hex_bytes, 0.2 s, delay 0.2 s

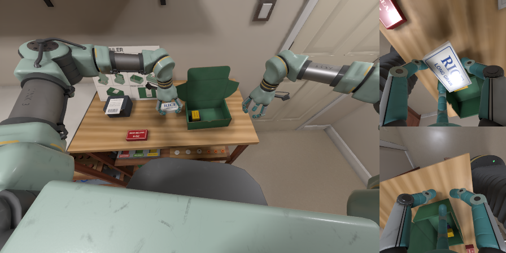R 306 481 402, 0 100 0, -70 0 -72, 33, tips 0 -24 146, 21 12 147, -21 12 146. L -99 486 425, 0 100 0, -16 0 99, 64, tips 0 47 147, 32 -20 146, -30 -18 146. Base. Head 6 56. Camera 1457, 0 84 55, 100 0 0

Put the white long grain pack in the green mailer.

8037F9804800800800C5C8008008008008008008008008005568168058087F1834A7D800800800800800800800800800800800800800800
